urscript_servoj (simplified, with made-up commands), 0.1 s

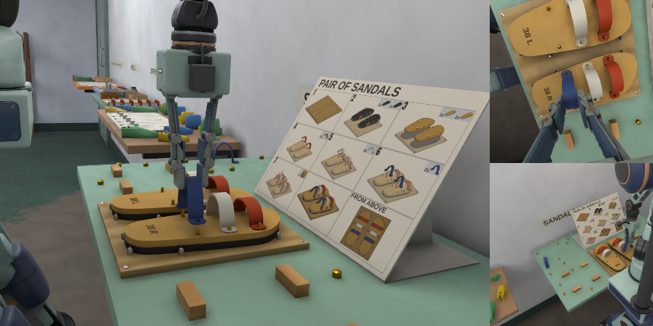R joints 66 25 36 133 -30 30 -95, 319 -191 113, 0 0 -100, 100 -1 0, 23. Torso joints 399. Base. Camera 122 -788 283, 42 88 -23, 91 -42 5
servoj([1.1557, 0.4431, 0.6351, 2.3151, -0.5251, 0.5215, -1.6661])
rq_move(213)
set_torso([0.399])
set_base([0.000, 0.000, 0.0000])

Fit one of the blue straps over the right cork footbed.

servoj([1.1534, 0.4463, 0.6331, 2.3130, -0.5269, 0.5212, -1.6649])
rq_move(221)
